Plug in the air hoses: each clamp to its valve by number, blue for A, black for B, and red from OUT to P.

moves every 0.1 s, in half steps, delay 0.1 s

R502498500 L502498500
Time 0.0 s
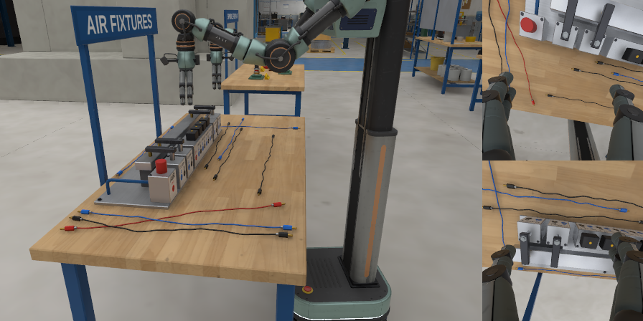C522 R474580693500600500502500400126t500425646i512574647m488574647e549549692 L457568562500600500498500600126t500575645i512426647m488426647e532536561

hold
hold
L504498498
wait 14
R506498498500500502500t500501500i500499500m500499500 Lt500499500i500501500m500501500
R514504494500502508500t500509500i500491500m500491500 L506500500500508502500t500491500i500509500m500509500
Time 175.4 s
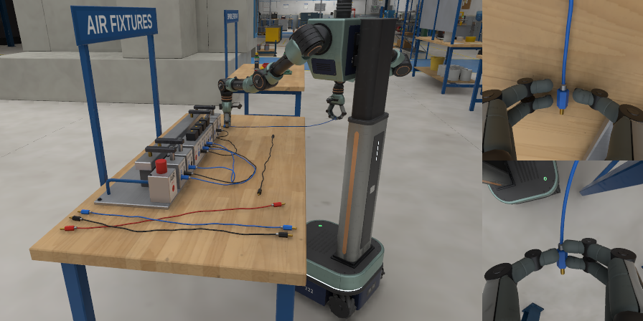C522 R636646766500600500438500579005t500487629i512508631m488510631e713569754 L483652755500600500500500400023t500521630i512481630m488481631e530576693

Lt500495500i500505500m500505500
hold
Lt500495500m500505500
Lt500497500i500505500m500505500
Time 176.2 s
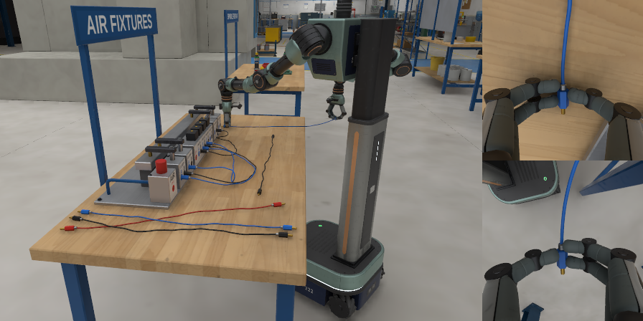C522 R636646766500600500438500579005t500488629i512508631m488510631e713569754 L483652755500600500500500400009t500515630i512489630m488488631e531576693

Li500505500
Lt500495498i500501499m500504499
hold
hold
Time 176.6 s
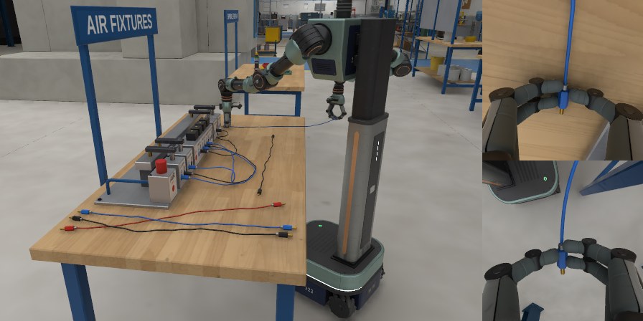C522 R636646766500600500438500579005t500488629i512508631m488510631e713569754 L483652755500600500500500400008t500515630i512492630m488488630e531576693

Li500501499
hold
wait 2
R492496500500496500500 L502492496
R484494505502488502500 L502484498
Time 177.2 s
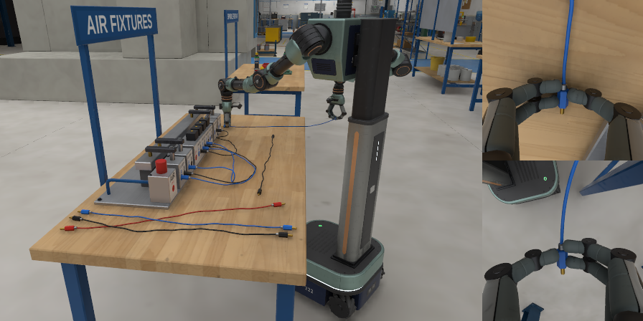C522 R636646766500600500438500579005t500488629i512508631m488510631e713569754 L483652755500600500500500400007t500514630i512491630m488488631e531576693

R472492511504480504500 L504468498i500502499m500504498
R461490517506472504500 L506452498
R455488520506468504500 L510440496502500500500t500496498i500503499m500505498
R451486520506466504500 L510430498506500500500
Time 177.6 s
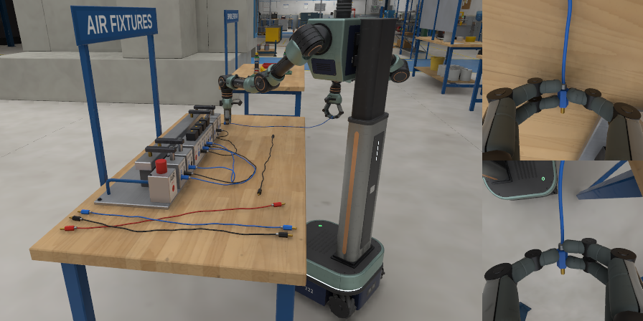C522 R630644768497600502428497570005t500488629i512508631m488510631e709578748 L484646755500600500500500400007t500514629i512491630m488489631e533579692

R451486522508466506500 L506424502516498499500t500495497i500504498m500506497
R449486522508466506500 L502420508530498497500
R449488522508466504500 L494420510542498497500t500493497i500505498m500507497
R449488520508466504500 L488418510550498496500
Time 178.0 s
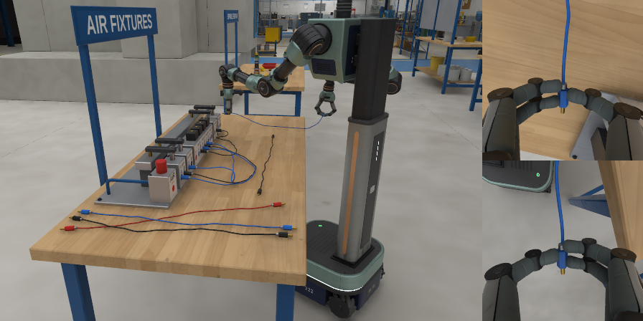C522 R620642773493600505414491550005t500488629i512508631m488510631e697592741 L485631756500599512501512401006t500514630i512491630m488489631e536584689

R449486520508466504500 L490418506552500496500t500492496i500505497m500508496
R451486522510466502500 L496416500552504498500
R451488522510466502500 L505414486548508500500t500491495i500507497m500509495
R451488522510466502500 L515414471544512502500
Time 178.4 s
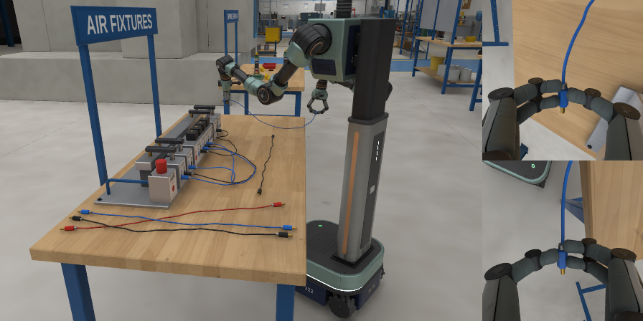C522 R609640778489599509405487527005t500488629i512508631m488510631e683602736 L483614759502589546501546411006t500513630i512492630m488490631e535591680

R451488522510466502500 L523418459538514505500t500490494i500507496m500510494
R451486522510466502500 L526428451532516507500
R451486522512466502500 L532446437524518509500t500489493i500508495
R451488522512468502500 L533466427514520509500
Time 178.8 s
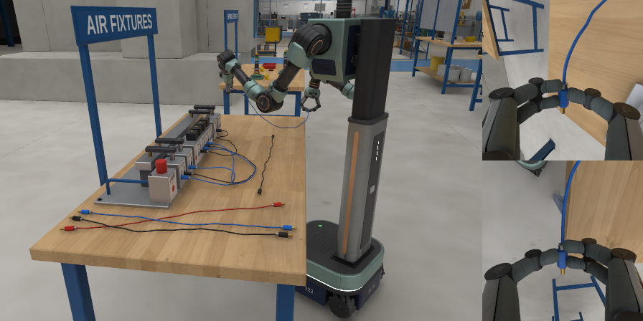C522 R598638783485598512401485502005t500488629i512508631m488510631e668607733 L487597752504572569491569428006t500513630i512492631m488490631e534597666

R451488522512468502500 L533486417506520508500t500488492m500511493
R451486524512466502500 L527502411498518508500
R451486524512466500500 L517522411488516506500t500487492i500509495m500512493
R451488522512468500500 L507534416482514507500
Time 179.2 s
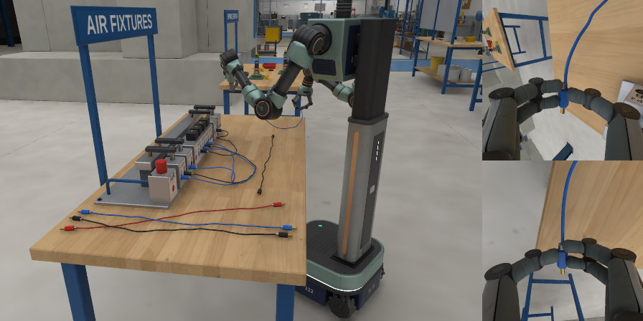C522 R587635788481597516404485477005t500488629i512508631m488510631e655610733 L494593735509569572477572434005t500513630i512492631m488490631e530601646

R451488522514468500500 L501542416478512505500t500486491i500510494m500513492
R451488524514466500500 L499544414474510505500
R451488524514466500500t500523479i500483489m500477481 L495542412472508503500t500485490i500511493m500514491
R453488522514466500500 L489540416472508503500
